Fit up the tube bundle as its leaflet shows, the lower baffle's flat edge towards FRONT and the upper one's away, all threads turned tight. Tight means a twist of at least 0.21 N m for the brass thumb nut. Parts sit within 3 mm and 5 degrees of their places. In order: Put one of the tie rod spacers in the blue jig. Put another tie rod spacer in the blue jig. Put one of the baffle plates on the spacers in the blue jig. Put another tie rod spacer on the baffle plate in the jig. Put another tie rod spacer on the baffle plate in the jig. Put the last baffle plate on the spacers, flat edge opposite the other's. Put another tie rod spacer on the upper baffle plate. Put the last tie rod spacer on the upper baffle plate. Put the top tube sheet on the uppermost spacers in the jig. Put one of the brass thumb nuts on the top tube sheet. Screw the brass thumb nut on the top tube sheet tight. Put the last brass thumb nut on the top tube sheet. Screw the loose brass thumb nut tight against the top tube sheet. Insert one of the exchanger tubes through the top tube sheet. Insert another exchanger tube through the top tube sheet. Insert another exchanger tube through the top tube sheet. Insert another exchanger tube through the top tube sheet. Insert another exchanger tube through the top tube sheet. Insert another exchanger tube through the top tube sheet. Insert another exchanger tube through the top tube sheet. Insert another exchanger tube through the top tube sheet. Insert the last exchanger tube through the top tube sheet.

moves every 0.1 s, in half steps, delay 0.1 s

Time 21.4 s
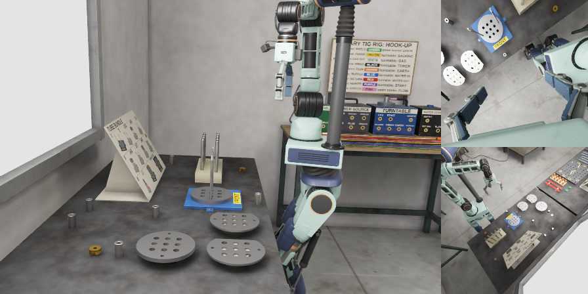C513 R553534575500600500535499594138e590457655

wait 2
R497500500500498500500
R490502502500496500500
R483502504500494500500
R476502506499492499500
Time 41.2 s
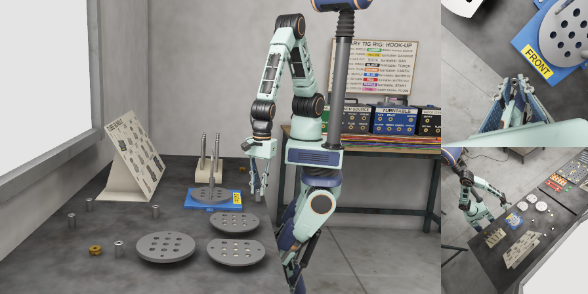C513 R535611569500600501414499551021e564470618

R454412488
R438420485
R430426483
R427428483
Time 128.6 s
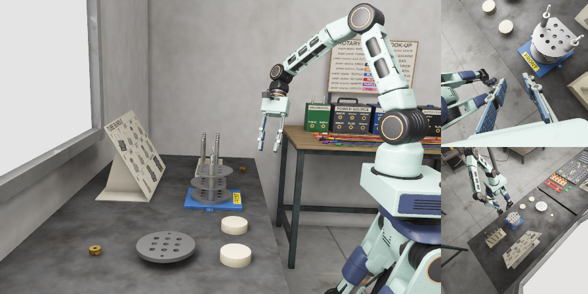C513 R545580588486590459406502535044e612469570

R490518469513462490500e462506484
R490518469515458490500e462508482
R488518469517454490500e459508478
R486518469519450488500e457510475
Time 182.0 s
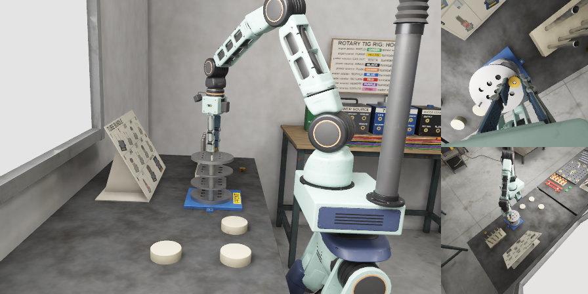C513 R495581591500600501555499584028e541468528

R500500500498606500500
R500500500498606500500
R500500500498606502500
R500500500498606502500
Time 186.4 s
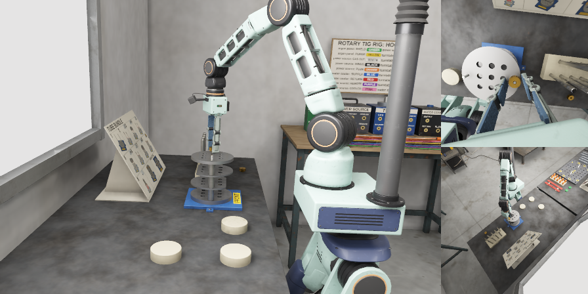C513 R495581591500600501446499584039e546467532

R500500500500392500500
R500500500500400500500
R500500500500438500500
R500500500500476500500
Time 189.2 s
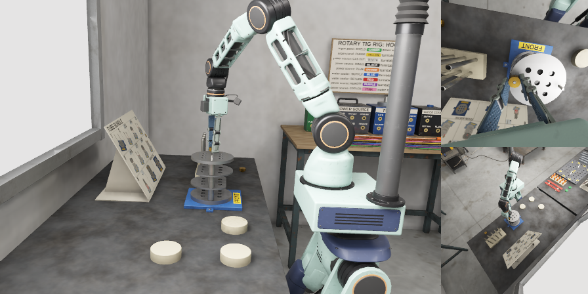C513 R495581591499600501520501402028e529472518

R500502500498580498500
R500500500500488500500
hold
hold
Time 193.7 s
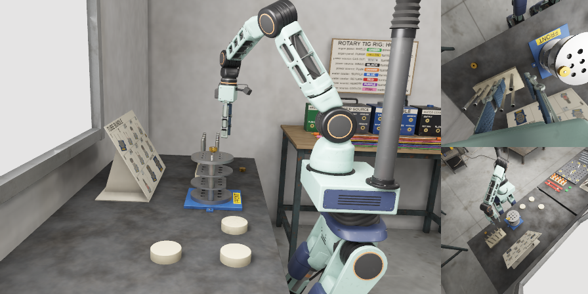C513 R508573628499600501481500402052e542472551

B487461500
B486461500
B486460500
B486460500
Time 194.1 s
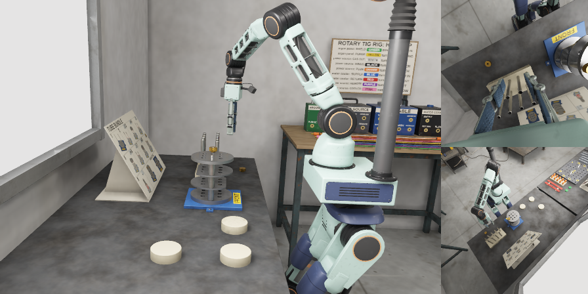C513 R514573645499600501481500402052e548472568

B487460500
B487461501
B487462501
B487462500
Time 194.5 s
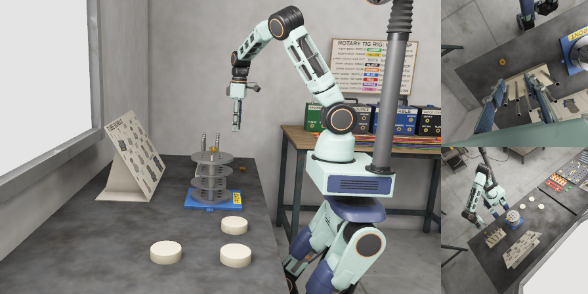C513 R520573662499600500481500402052e554472585

B488464500
B488465500
B489466500
B489468500
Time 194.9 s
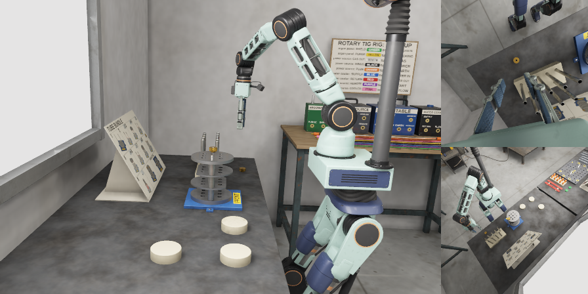C513 R526573677499600501481500402052e559472601

B490470500
B490472500
B491475500
B492477500
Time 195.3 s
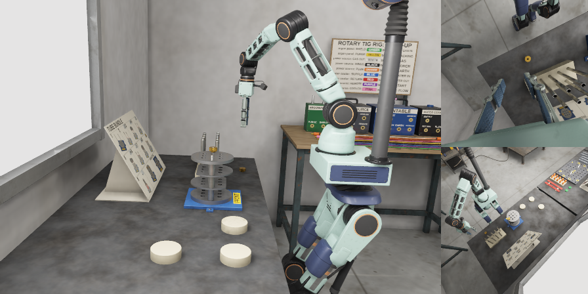C513 R530573689499600500481500402052e563472613

B493480500
B494482500
B495485500
B496489500
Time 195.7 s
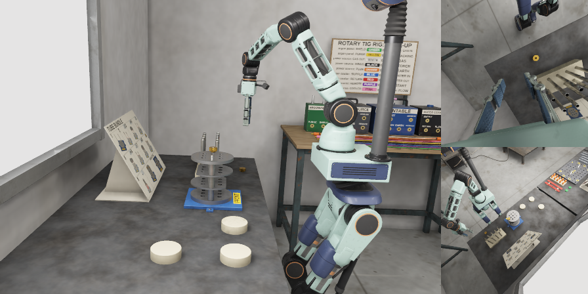C513 R533573697499600500481500402052e566472621

B497492500
B499495500
hold
hold
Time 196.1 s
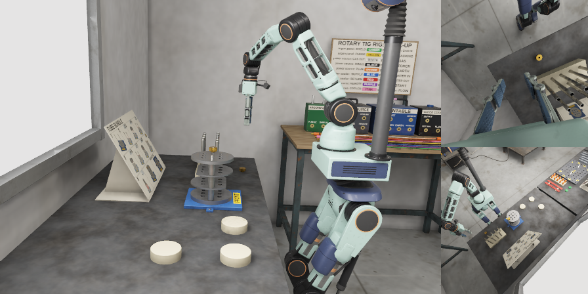C513 R533573700499600500481500402052e567472623

hold
hold
hold
R499516488500488500500
R497534474500476500500
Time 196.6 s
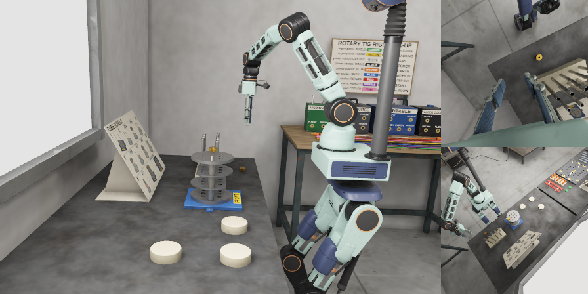C513 R533574699499600501482500402052e567472623

R494544466500468500500
R494546464500466500500
R496548464500464500500
R496548464502464500500
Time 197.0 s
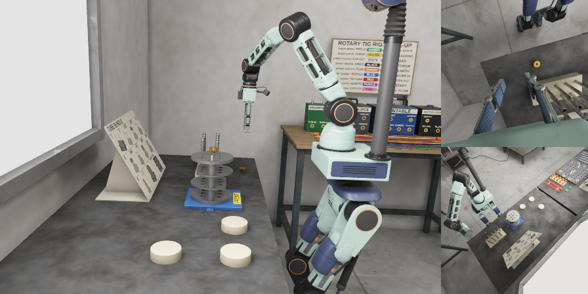C513 R532583692500600500506500400052e567472622

R494548464502464500500
R494548462500464500500
R494548464500466500500
R496548464500466500500
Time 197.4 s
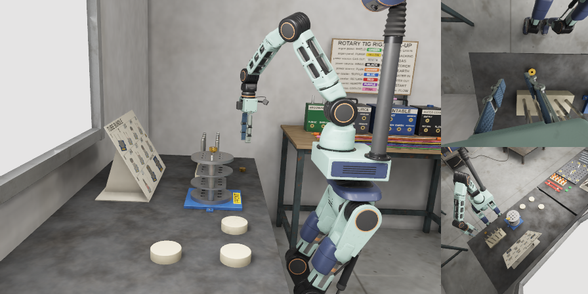C513 R531594684500600500533500406052e566472621

R496548464500464500500
R496548464500464500500
R496546464500466500500
R496546466500466500500
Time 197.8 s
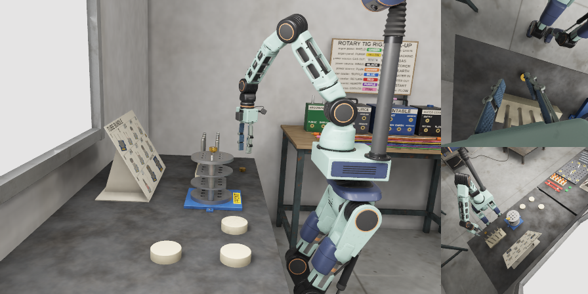C513 R530605676500600500557500418052e564474621

R495536476500474500500
R498528484500486500500
R499518492500494502500
R500510498
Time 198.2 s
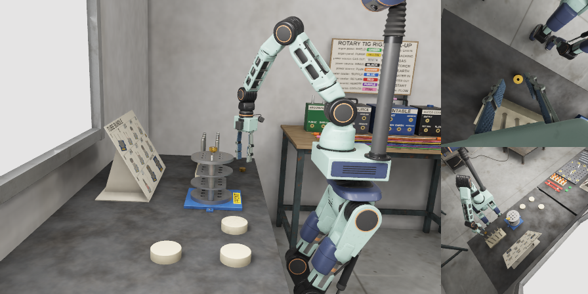C513 R529612671500600500569500428052e562476622

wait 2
R500500500
hold
R500504498
R495516489
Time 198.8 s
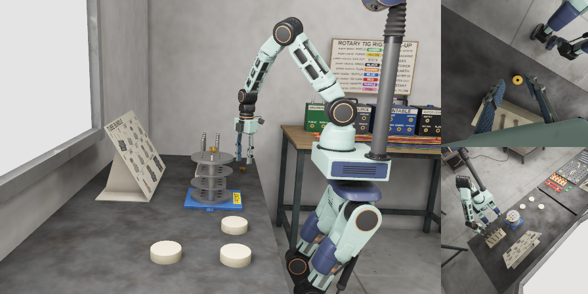C513 R529613671500600500570501428052e561476623

R492530479
R494538483
R497534492
R500524500
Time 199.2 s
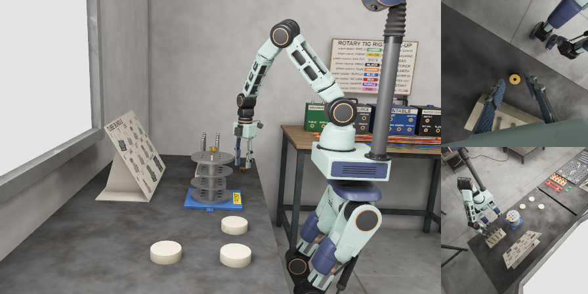C513 R528620668500600500570500428052e557479624

R500514500
R500506500500500500500
hold
hold
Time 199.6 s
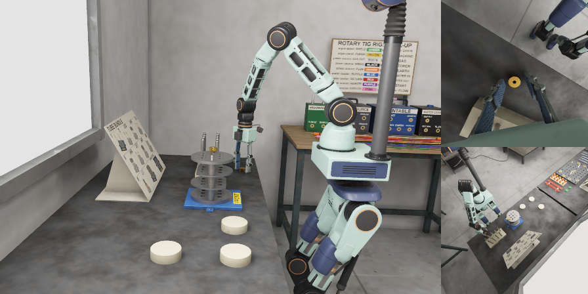C513 R528623668500600500570500428052e556480624

hold
R500500500500500500460
R500500500500500500460
R500500500500500500460
R500500500500500500460
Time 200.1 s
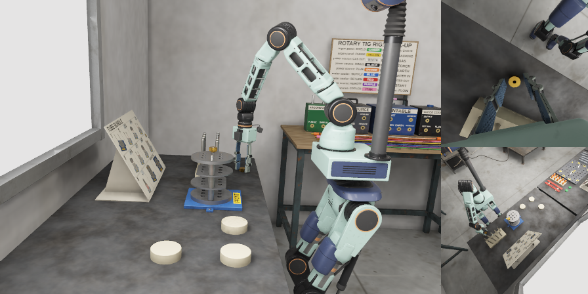C513 R528622668500600500570500428036e556480624

R500500500500500500470
hold
R500486500
R500464500
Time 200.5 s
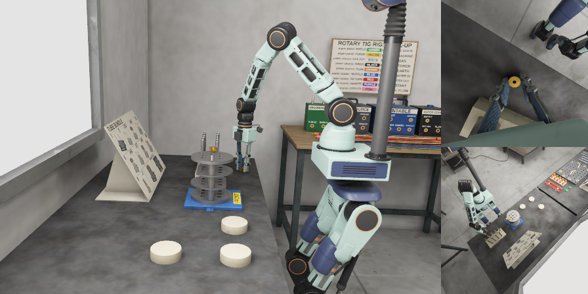C513 R528622668500600500570500428029e557480624

R501442490
R501428474
R500430460500492498500
R498446450500478498500
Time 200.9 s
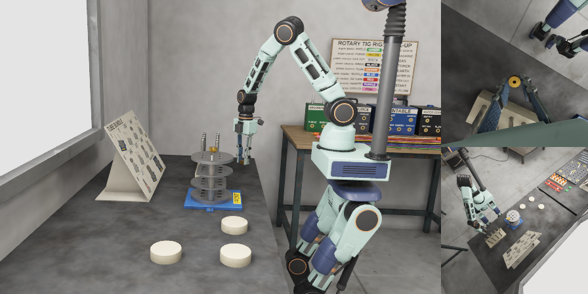C513 R528609665499600501570501429029e566472617

R499456438500470498500
R497456422498468500500
R494452408498466500500
R491452404500466498500
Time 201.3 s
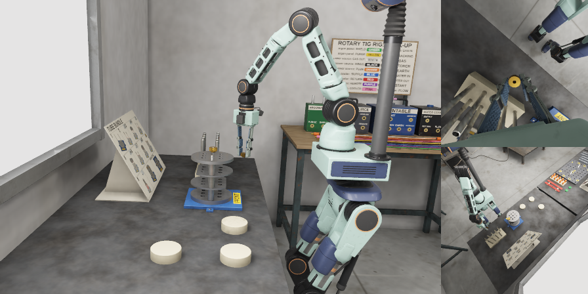C513 R527599650499600500584501446029e579465610

R489454405500466498500
R485454405498466498500
R482452407498466500500
R479452406498466500500
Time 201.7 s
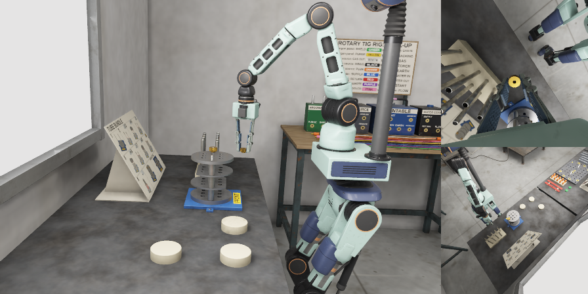C513 R524588629500600501595500469029e590461607

R476454408498468500500
R472454409500468498500
R470454409500468498500
R466454409498468500500
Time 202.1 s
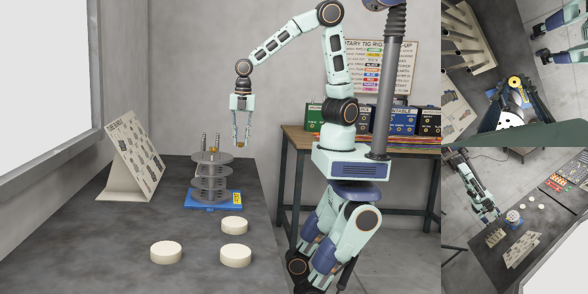C513 R519578609500600501600500493029e593461605

R464456411498468500500
R460454412498468500500
R456456412500468500500
R454456417500470500500
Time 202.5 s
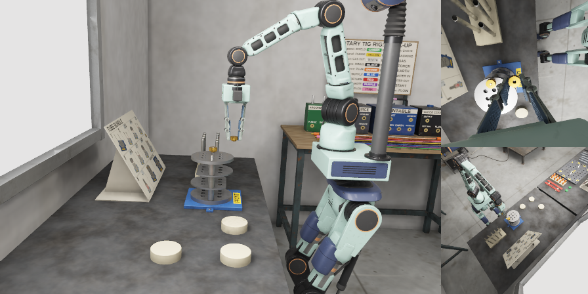C513 R511568589500600501598499517029e590462599

R453460419498468500500
R455468424498466500500
R460484434498470502500
R465504441498478502500
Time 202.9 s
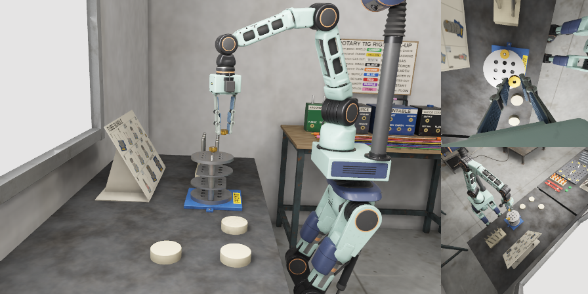C513 R501560572501600501591499541029e582466592

R473528453498486500500
R478552466500494500500
R486556479
R495542491
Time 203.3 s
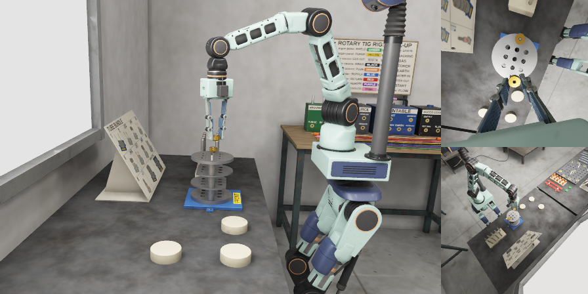C513 R495568563501600501587499549029e575471587

R500526498
R500516502
R500510500
R500506500
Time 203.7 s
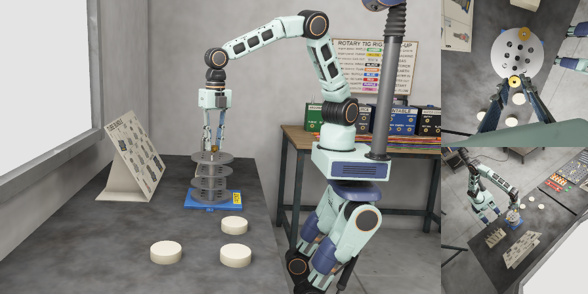C513 R495574562500600501587499549029e574472586

hold
hold
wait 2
R498502496
R495504491
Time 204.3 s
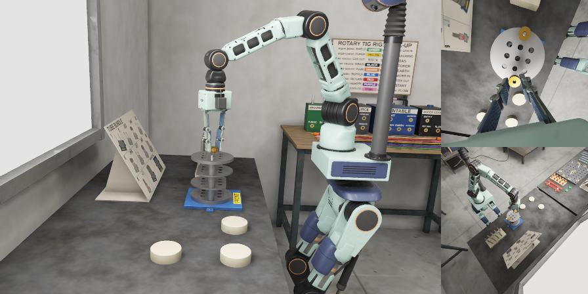C513 R495574562500600501587499548029e574472586

R495504491
R495502494
R498500496
hold
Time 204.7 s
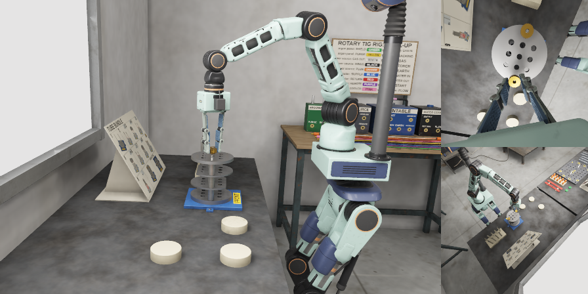C513 R494575560500600501587499548029e573473585

hold
hold
R500500500
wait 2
R500502500
R500506500
R500510500
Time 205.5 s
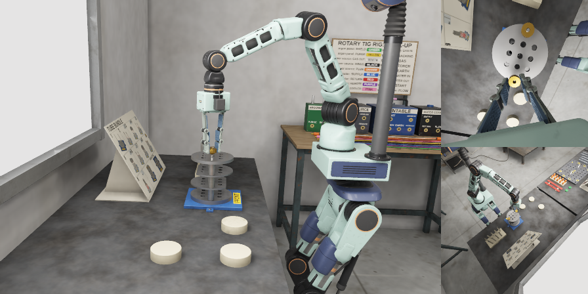C513 R494575560500600501587499548029e573474585

R500512500
R500512500
R500510500
R500510500
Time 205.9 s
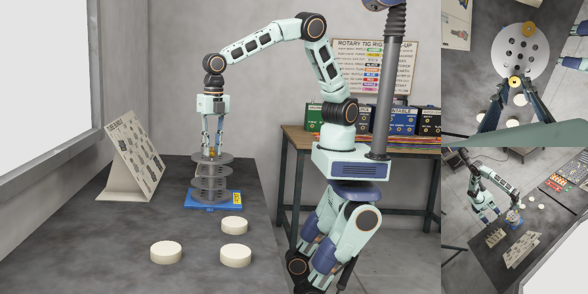C513 R494578560500600501587499548029e572474584

R500510500
R500508500
Re503502494
hold
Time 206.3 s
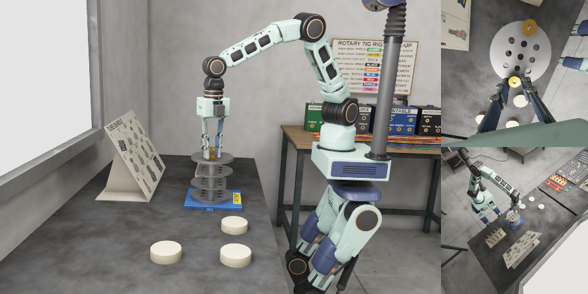C513 R494580560500600501587499549029e572475584

R500500500
hold
R500500500500522500500
R500502500500564500500
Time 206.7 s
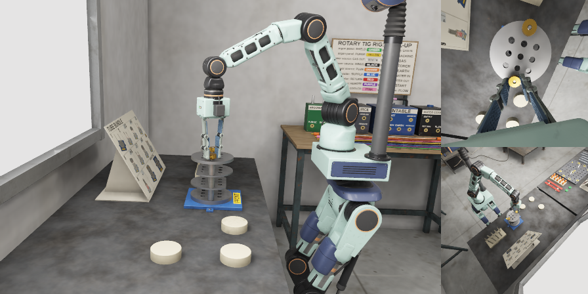C513 R494580560500600501588499547029e572475583

R500502500500592500500
R500502500500600500500
R500502500500600500500
R500504500500600500500
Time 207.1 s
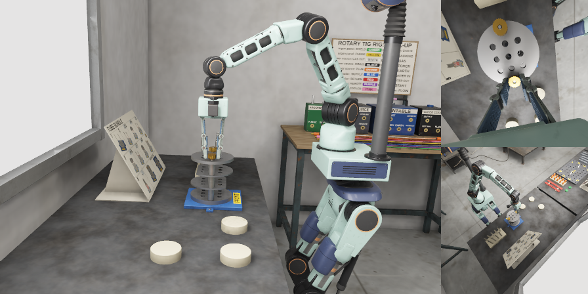C513 R494580560500600500598500483029e574476579

R500504500500602500500
R500504500502602498500
R500506500502580498500
R500504500500538500500
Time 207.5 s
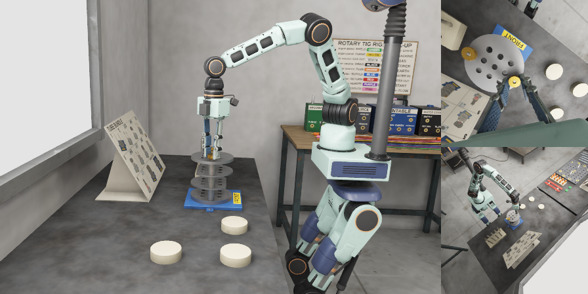C513 R494580560500600500561500420029e575477574

hold
hold
R500500500500500500500
hold
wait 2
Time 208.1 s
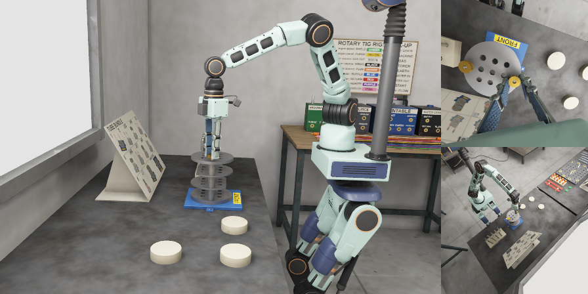C513 R494580560500600500553500415029e575477574

R500502500500454500510
R500504500500410500500
R500504500500394500500
R500502500500394500500
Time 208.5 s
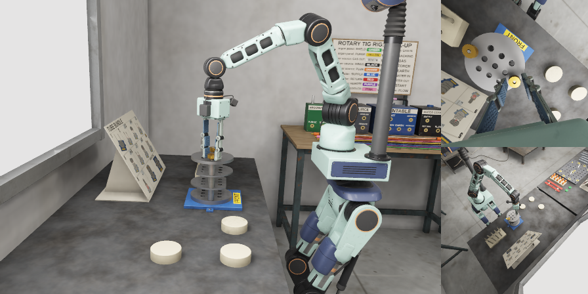C513 R494581560500600500588500452039e574476577

R500500500500394500500
R500498500500394500500
R500498500498394500500
R500500500498394500500
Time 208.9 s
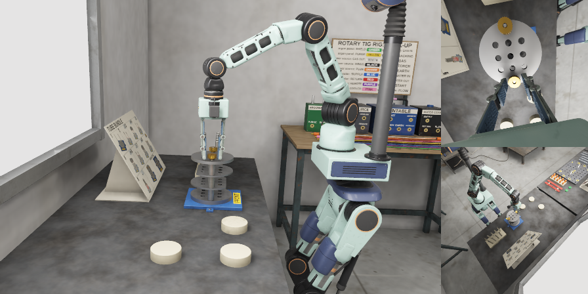C513 R494580560500600500595500530039e572475583

R500500502500394500500
R500500500500394500500
R500500500500396500500
R500500500500394500500
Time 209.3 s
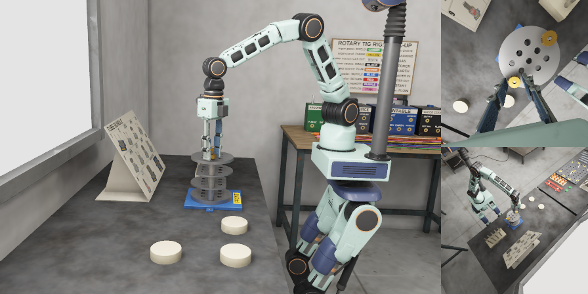C513 R494581560500600501546499589039e570474587

R500500500500394500500
R500500500500394500500
R500500500500394500500
R500500500500394500500
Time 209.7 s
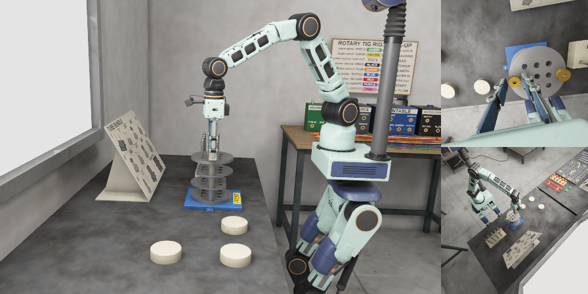C513 R494580560500600501468499595039e568474592

R500500500500394500500
R500502502500394498500
R500502502500396498500
R500500500500394500500
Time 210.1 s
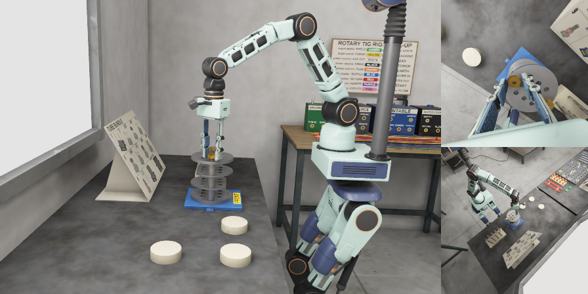C513 R494581560500600500410500544039e566474597

R500500500500394500500
R500500500500394500500
R500500500500394500500
R500500500500394498500
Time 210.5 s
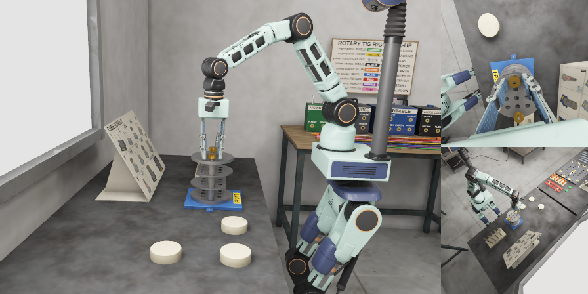C513 R494581560500600500406500467039e564475601

R502500500500394498500
R500500500500394500500
R500500500500394500500
R500500500500402500500
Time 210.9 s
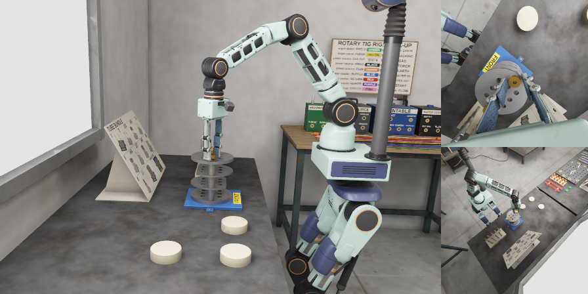C513 R494580560500600501458501409039e561476606

R498500500500438500500
R500500500
hold
hold
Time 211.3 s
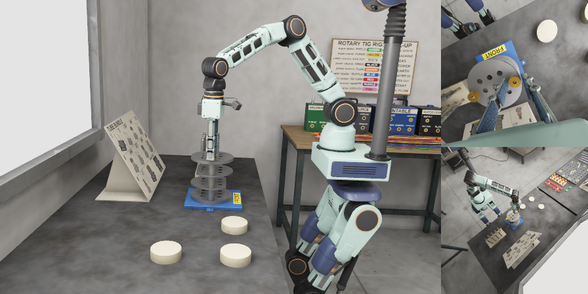C513 R494580560500600501484501401039e560476608

R500502500500544500461
R500500500498588500500
R500500498498606500500
R500498500500606500500
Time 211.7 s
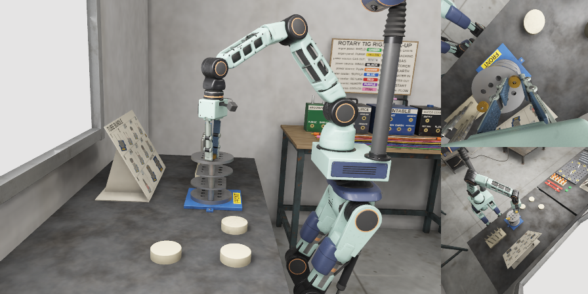C513 R494581560500600500437500422029e562476605

R500498500500606500500
R500498500500606500500
R500498500500606500500e515496470
R500498500500606500500
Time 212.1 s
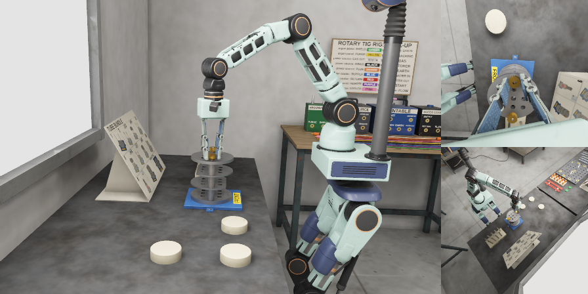C513 R494581560500600500401500490028e565475600

R500498500502606500500
R500498500502606500500
R500498500500606500500
R500498500500606500500
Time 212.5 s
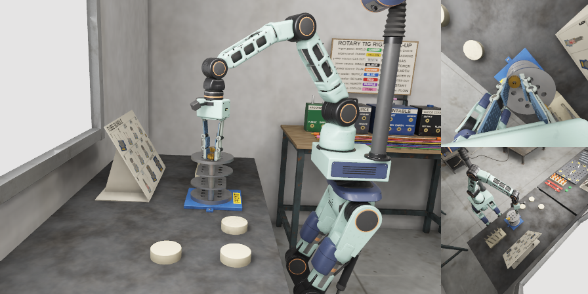C513 R494581560500600500423500563028e567474595

R500498500500608500500
R500498500500606500500
R500498500500606500500
R500498500500606500500
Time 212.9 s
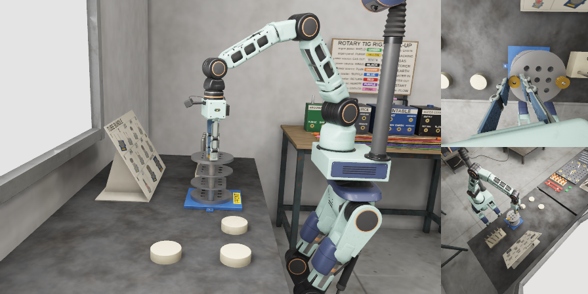C513 R494581560500600500491500600028e569474591

R500498500500606500500
R500498500500604500500
R500498500500604500500
R500498500500606500500
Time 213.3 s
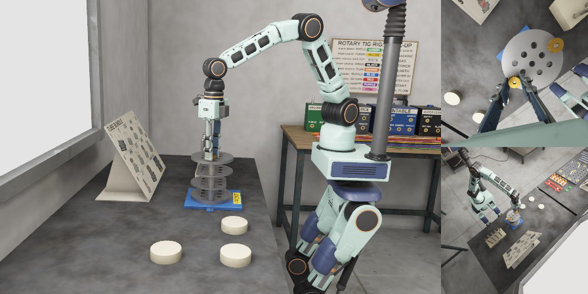C513 R494581560500600500565500576028e571474586

R500498500500606500500
R500498500500606498500
R500498500500606498500
R500498500502606500500
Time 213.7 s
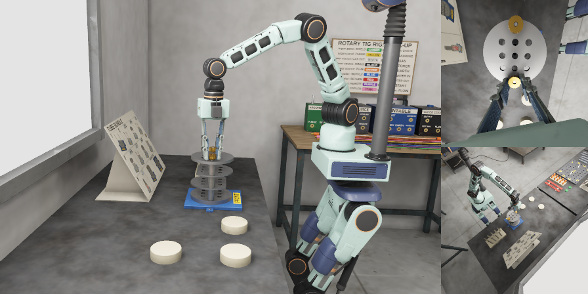C513 R494581560500600500600500508028e572475582

R500498500502606498500
R500498500500606498500e509510469
R500498500500606498500
R500500500502600498500
